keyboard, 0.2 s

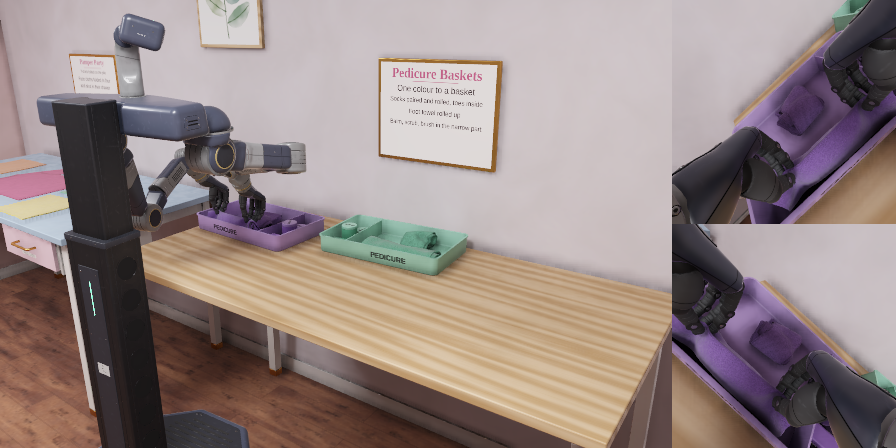R -326 675 2058, -10 99 -6, 50 10 86, 2, tips 17 39 124, 20 57 125, 4 55 125, -12 51 122, -27 52 110. L -449 674 2160, -4 99 -10, -76 -10 -64, 2, tips 16 -38 124, 22 -56 126, 4 -55 125, -13 -49 122, -28 -51 109. Base. Camera 751, -1 32 95, 100 2 0

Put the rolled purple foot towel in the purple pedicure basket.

R> d4 f2 w4 k2 j1 x2 L> d3 f2 w4 k2 j1 x2
